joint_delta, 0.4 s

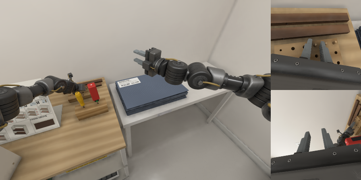R joints 83 36 -84 113 -2 -34 -5, 645 -20 386, 73 68 -2, -1 -1 -100, 32. L joints 79 35 -106 54 -25 -12 -69, 801 394 50, 71 1 -70, 2 -100 1, 22. Torso joints 786. Base. Head -1 42. Camera 134 -2 629, 74 -2 -67, -2 -100 0

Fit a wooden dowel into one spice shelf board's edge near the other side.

L501499498500499496499478 B500500500
